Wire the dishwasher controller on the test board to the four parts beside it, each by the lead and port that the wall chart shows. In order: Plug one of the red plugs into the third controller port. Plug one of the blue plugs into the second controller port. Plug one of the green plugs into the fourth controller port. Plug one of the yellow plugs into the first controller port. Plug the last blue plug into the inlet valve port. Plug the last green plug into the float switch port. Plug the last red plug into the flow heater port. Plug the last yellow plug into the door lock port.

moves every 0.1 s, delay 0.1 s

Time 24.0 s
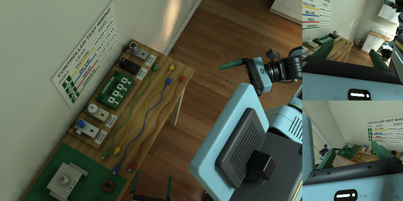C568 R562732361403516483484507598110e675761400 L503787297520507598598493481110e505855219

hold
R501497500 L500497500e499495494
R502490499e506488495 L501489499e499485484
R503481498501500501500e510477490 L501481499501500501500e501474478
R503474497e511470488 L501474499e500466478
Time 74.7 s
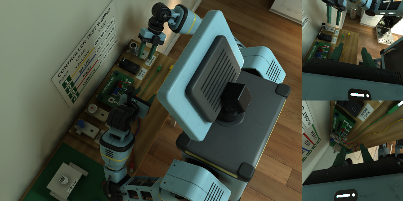C568 R495812432465573441577558527049e584807459 L500792383543556571586500448056e471819294

R518504516510473526500 L523530550499500501500
R518504516510473526500e518506498 L523530550499500501500
R518504516510473527504 L523530549499500500500
R517504515511474528500 L523532549499500500500e524506532
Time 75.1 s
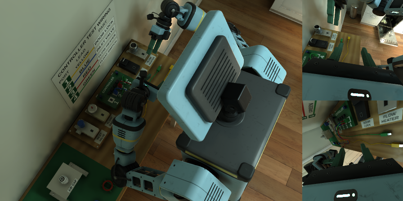C568 R503813439463568437532573560053e593809459 L510805404543557570585500447056e478821308

R517504516511475528500 L522534547499500501500e525506530
R518504516511475528500 L521537545
R519505517512475528500 L518540542
R519505517512476528500 L516542537
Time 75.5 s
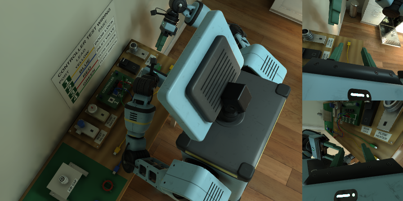C568 R511815446460562433477564573053e600811458 L520820424543559569585500447056e488823320

R520505518512477529503 L514540531499499500500
R522505520512477529500e517498499 L510532524
R523505521512478528500e517495501 L507523516
R524506522511480527500e519491503 L503513508
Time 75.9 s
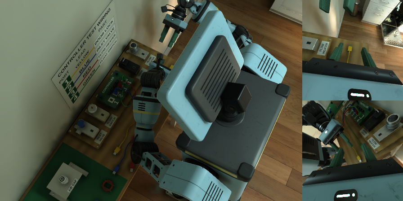C568 R521817456458556429428527564056e607811457 L526835437543559568585500447056e496824325

R525507522510483524500e519490503
R522505521507489516500e515491502
R518505517504494508500e512491503 L500500500
R510503509e507493503 L500501500500500500500
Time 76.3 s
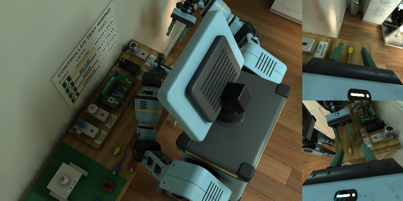C568 R531820464457553427414500551056e614807458 L526837438542559569585500448056e496824326

hold
R500499500500500500500
hold
L500502501500500500485
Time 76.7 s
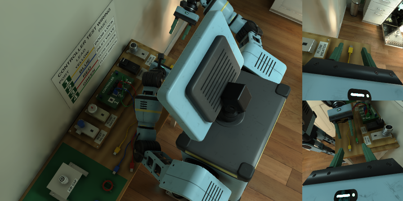C568 R532820465457553427414500550056e615806458 L526837438542559569585500447056e496824326

L502508504
L505515507500501500486
L507522509
L506525509500501500500
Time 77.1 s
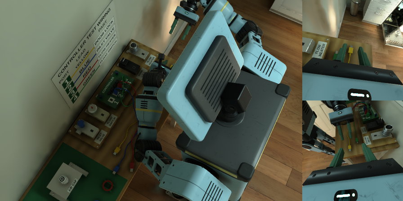C568 R532820465457553427414500551056e615806458 L528841440543559568585500447034e498824327

L505526507e501498503
L503524504e499498501
L500519502
L500513500
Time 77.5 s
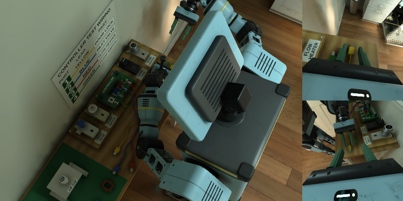C568 R532820465457553427414500551056e615806458 L529852442543559568584500446034e500824328

L500506500
hold
L500500500
L500500500500500500466
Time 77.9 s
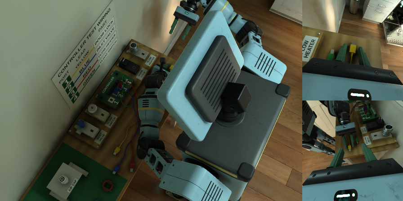C568 R532820465457553427414500551056e615806458 L529854442544559568584500446034e500824328

hold
hold
hold
hold
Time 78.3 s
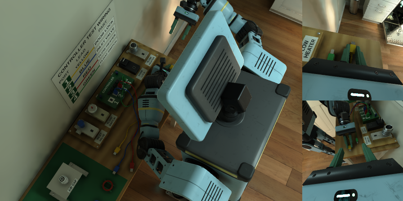C568 R532820465457553427414500551056e615806458 L529854442544559568584500446017e500824328

hold
L498486497
L496470494500499499500
L489459487496496495500
L483456479492491490500
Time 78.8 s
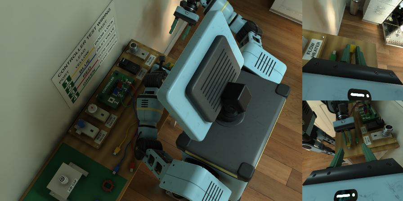C568 R532820465457553427414500551056e615806458 L527843439543559568586496449017e496823326

L477458474488486485500
L475463472485481481500
L475468472483479479500e492502489
L476472473482477478500
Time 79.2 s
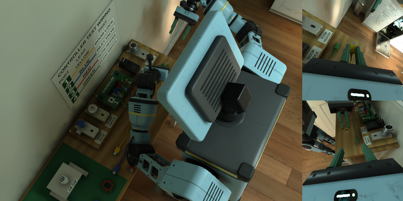C568 R532820465457553427414500551056e615806458 L517827428541562566591466476017e489823321

L477476473481476477500
L476478474481475477500
L475482474481475477500
L475485474481475477500
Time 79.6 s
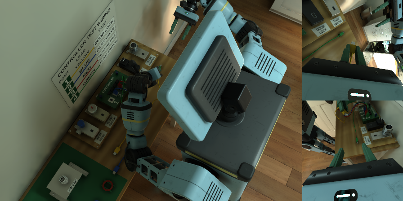C568 R532820465457553427414500551056e615806458 L507817417539567564575437520017e487823318

L474488474481473477500
L474490474482473478500e499503495
L473493474482473478500
L472495474482472478500e489498488
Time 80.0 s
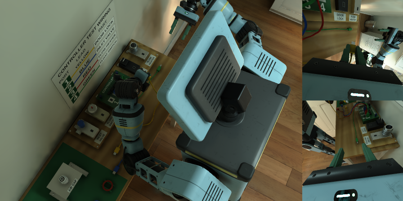C568 R532820465457553427414500551056e615806458 L495813405537571560535429561017e486824315

L472496474482472479500e477492479
L471497473483471479500e472488474
L471497472483471480500e473487472
L471497472484471480500e474486472
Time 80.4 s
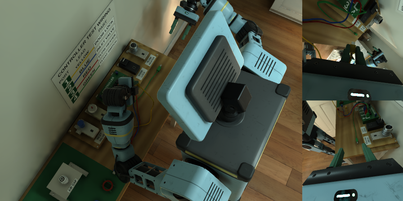C568 R532820465457553427414500551056e615806458 L481811392533575556477448583017e475820305

L470496472484471480500e475484470
L468497471485471481500e477483469
L465498470486472482500e481484469
L463504470486473483500
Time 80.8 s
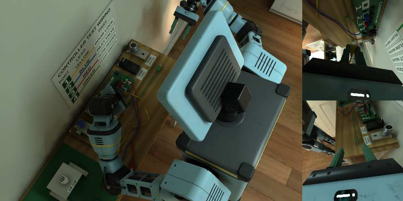C568 R532820465457553427414500551056e615806458 L469810382531578554438474574017e466813292

L460515477487474484500
L460529487489477486500
L466544502493485492500
L474551516497493497500
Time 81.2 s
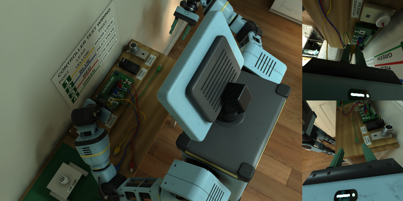C568 R532820465457553427414500551056e615806458 L453822376530581551415499552017e465814287

L489546530
L503532539
L510517538
L511506530
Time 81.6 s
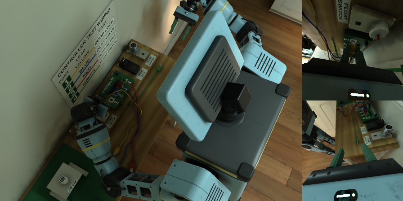C568 R532820465457553427414500551056e615806458 L452837391530581551414501550017e468815296

L508500516
hold
hold
L500500501
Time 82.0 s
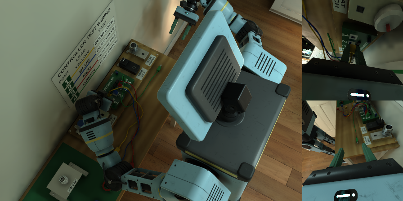C568 R532820465457553427414500551056e615806458 L453836394530581551414500550017e469815299

L500500501
hold
L501504499
L502508498
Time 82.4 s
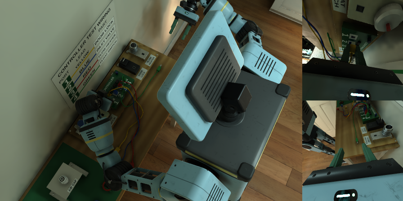C568 R532820465457553427414500551056e615806458 L454838394530581551414500550017e469815299

L502509498
L501508499
L500507500
L500507500
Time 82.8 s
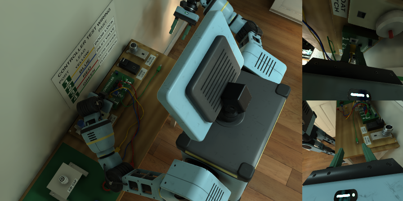C568 R532820465457553427414500551056e615806458 L454841393530581551414500550017e470817298

L500506500
L500505500
L500504499
hold
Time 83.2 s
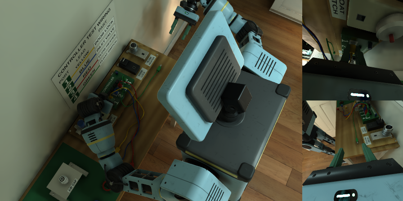C568 R532820465457553427414500551056e615806458 L454842393530580551414499551017e470817298

hold
L500508500
L500514500
L500514499
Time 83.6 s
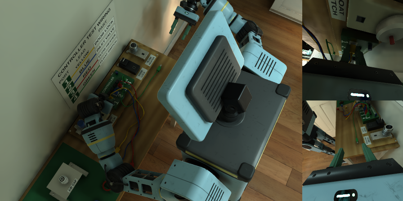C568 R532820465457553427414500551056e615806458 L454843393530580552414499551017e471818298

L500515499
hold
hold
L500506499
L500502499
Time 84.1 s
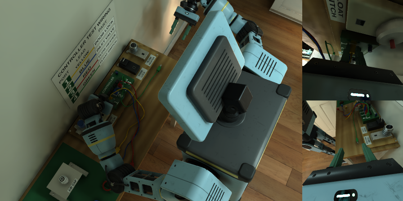C568 R532820465457553427414500551056e615806458 L454844393530580552414499551017e471818298

L500500499
L500499499
hold
hold
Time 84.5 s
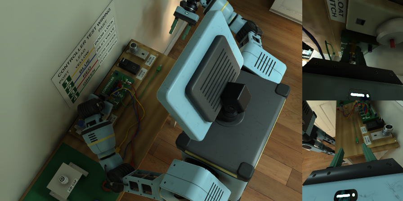C568 R532820465457553427414500551056e615806458 L454844393530581551414500550017e471818298

hold
hold
R495500487 L500499499499500500510
R488500474 L500500499499500500517
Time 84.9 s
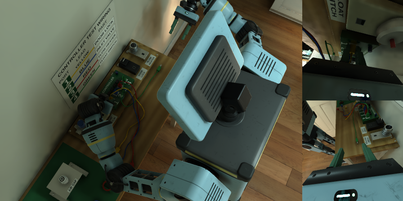C568 R531820463457553427414500550056e615806458 L454844393530581551414500550022e471818298

R482500460
R478499451 L499499498
R475499446 L496486492e498499497
R475499444500499499500 L493471485
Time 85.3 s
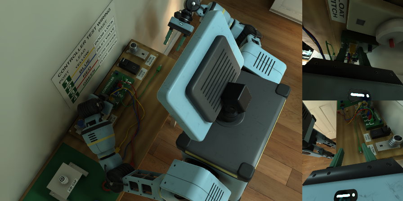C568 R522819444457553427414500551056e614811455 L453842392530581551414500550034e470818298

R474498442 L494458477501502501500
R474498442e478517491 L498451472503505502504
R474499442500500500500e474518490 L506453472507513507500
R474498443501499500500e470516490 L514460474511522513503
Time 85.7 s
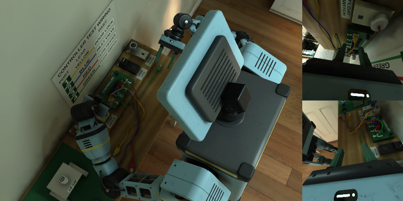C568 R511819419458554427413500550056e605818452 L453823381530580552419493558038e465813290

R475498443e466515489 L513471473514527516500
R474498443e463515487 L508480471515529518503
R474500443500500499500e460515484 L502491469515530518500
R474498443501499499500e457512481 L498495469516530519500
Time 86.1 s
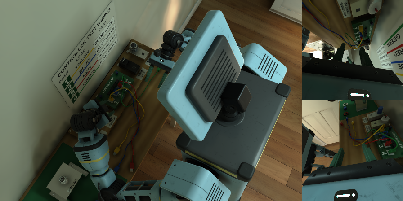C568 R498818391460555427413500549056e589824446 L456813367533576556461457581044e464813278

R474498443e456510477 L495499470517529520500
R474498443e457509474 L493502472518529520505
R474499443501500500500e457508472 L493504473517529521500
R474499444e457505469 L492503473518528522500
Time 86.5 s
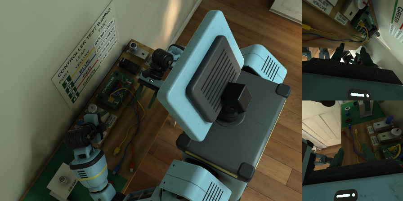C568 R487817366460556428412500548056e570828436 L453814355536571561512432572049e467814266

R474499444e459502466 L492503474518527522500
R474499443500500499500e460500464 L493504474518527523504
R474501444501499499500e463498462 L493504473518526523500
R474505444 L492504473519526523500
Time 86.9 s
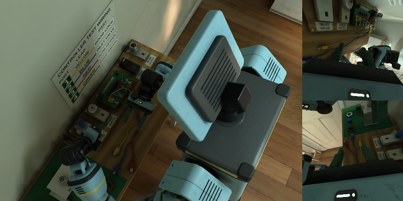C568 R477816345461557428412500547056e552828420 L450815345538566565553427543053e471816255

R475514446 L492503473519525524500
R477525450 L492504472519525524500
R481534458 L492504471519524525500e512505485
R484537465 L491504470519523525503
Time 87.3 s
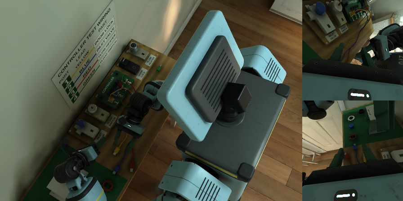C568 R467825323462557428412500547056e544828405 L447816333540560569584446498053e475817247

R488533475 L491505468519523525500
R492524484 L490504466519522524500
R496514493 L490505463517519523500e509493478
R498505498 L490505463515516520500e507490477
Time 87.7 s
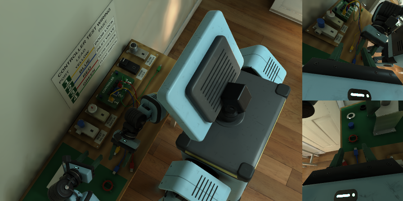C568 R463835315462557427412500547056e544829398 L442818318542555572590484460056e480816240

L491504467510511513500e505487479
R500501501 L492504475505506506500e502486483
L495502487e501490489
L499502496500501501500
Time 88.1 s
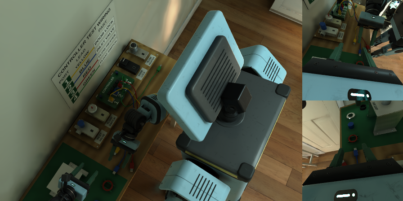C568 R463835315462557428412500547056e544829398 L439820307543553573586500450056e481811233

hold
hold
R498508498500501500485
R497517496500501500478
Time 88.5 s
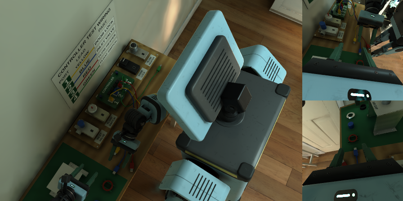C568 R463837314461557428412500548045e544829398 L439820307543553573586500449056e481811233

R497523494500501500500 L500500500
R496526495
R497526497500501500500
R498522498
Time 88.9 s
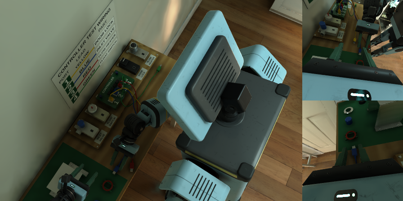C568 R461847313460557428413500548034e546831395 L439820307543553573586500449056e481811233

R500517499
R500511500
R500506501
R500502500
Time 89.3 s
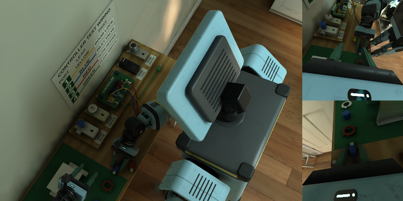C568 R461852312460557428413500549034e547832395 L439820307543553573586500449056e481811233

hold
R500500500500500500466
hold
hold
hold
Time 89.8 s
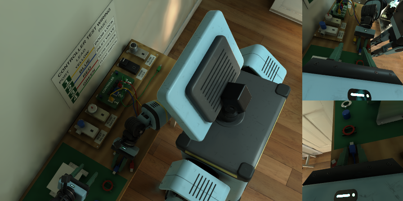C568 R461852312460557428413500549018e547832395 L439820307543553573586500449056e481811233

hold
hold
R501487502
R502473505500501499500e498498503
R503464511497507492500
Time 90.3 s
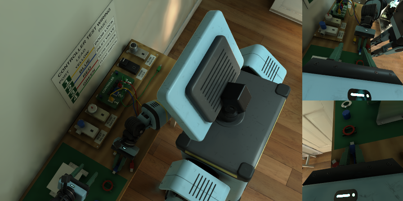C568 R462848313460557428413500549017e547832396 L439820307543553573586500449056e481811233

R503463516493513483500
R503466521491518477500
R503470522490520474500
R503475523490522473500
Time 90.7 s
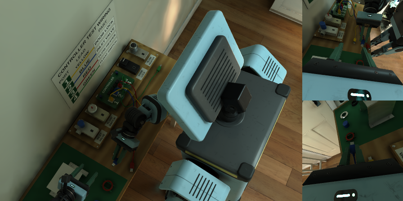C568 R463833321460560431429527564017e546831396 L439820307543553573586500449056e481811233

R502479523490523472500
R501482522489524472500e494495503
R499483522489525473500e493494504
R498484523490525473500e491491508
